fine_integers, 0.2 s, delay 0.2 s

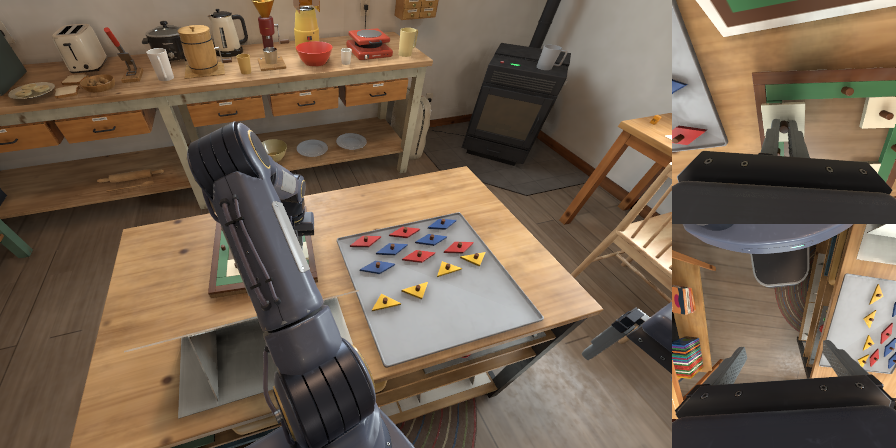R 377 3 399, 0 0 -100, 0 100 0, 110. L 189 650 89, 0 0 -100, -90 43 0, 12. Base. Head 62 46. Camera 9 72 802, 33 61 -72, 88 -47 0
37684,252,39852,6,-31400,0,11000,18948,64977,8850,16810,-26521,69,1192,0,0,0,10774,8020

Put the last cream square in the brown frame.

37686,251,39841,5,-31411,-1,11000,16328,66650,7518,16665,-26669,12,777,-10,10,-1,10773,8020
